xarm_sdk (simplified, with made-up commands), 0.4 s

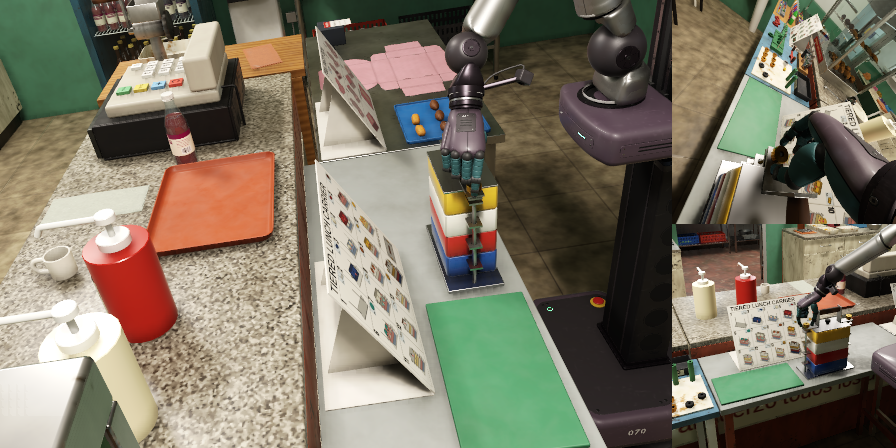R 440 282 250, 0 0 -100, 28 96 0, 19, tips 15 23 124, 17 69 126, 7 43 71, -10 40 64, -21 40 57. Base. Camera 688 1254 872, 1 -83 -56, -99 7 -13
arm.set_servo_cartesian([439.7, 281.6, 249.6, -180.0, 0.0, 164.0])
arm.set_gripper_position(165)
arm.move_thumb(14.9, 22.7, 124.3)
arm.move_index(16.7, 69.4, 125.5)
arm.move_middle(6.7, 43.3, 71.5)
arm.move_ring(-9.5, 40.3, 63.6)
arm.move_little(-20.9, 40.3, 57.0)
base.move(0.0, 0.0, 0.0)

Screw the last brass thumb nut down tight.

arm.set_servo_cartesian([439.3, 281.7, 249.5, -180.0, 0.0, 164.1])
arm.set_gripper_position(19)
arm.move_thumb(0.7, 35.4, 123.6)
arm.move_index(30.2, 57.2, 124.1)
arm.move_middle(6.7, 43.2, 71.1)
arm.move_ring(-9.6, 40.3, 63.7)
arm.move_little(-21.1, 40.4, 56.5)
base.move(-0.1, 0.0, 0.0)
